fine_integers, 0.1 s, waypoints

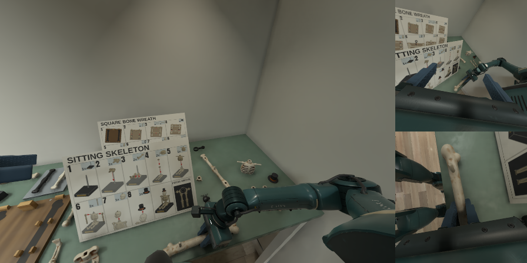R 283 -83 15, -2 43 -90, 100 5 0, 21. L 343 230 395, 42 -79 -45, -73 -59 35, 110. Base. Camera 115 -22 569, 81 -21 -55, -25 -97 0
28287,-8254,1512,-19273,-20181,-4335,2077,34272,23011,39540,20760,-7330,10005,11000,0,0,0

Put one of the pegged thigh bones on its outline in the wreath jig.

28424,-8187,9277,-19155,-20131,-4388,12,34305,23011,39496,20762,-7330,10004,11000,-54,26,0
